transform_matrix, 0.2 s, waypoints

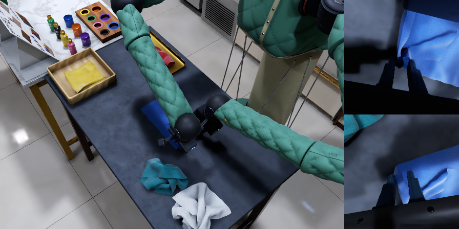R 642 186 34, -4 -29 -96, 12 -95 28, 22. L 534 171 35, 10 -27 -96, 10 -96 28, 23. Base. Camera 992 712 1104, -30 -50 -81, -86 51 0
right matrix: 0.992 0.121 -0.042 0.642 0.104 -0.953 -0.286 0.186 -0.074 0.279 -0.957 0.034; gripper: 0.022
left matrix: 0.990 0.104 0.100 0.534 0.127 -0.955 -0.266 0.171 0.068 0.276 -0.959 0.035; gripper: 0.023
base: 0.000 0.000 0.000

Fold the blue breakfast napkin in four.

right matrix: 0.991 0.124 -0.039 0.642 0.109 -0.955 -0.276 0.189 -0.071 0.270 -0.960 0.041; gripper: 0.029
left matrix: 0.989 0.105 0.099 0.534 0.128 -0.958 -0.258 0.174 0.068 0.268 -0.961 0.041; gripper: 0.029
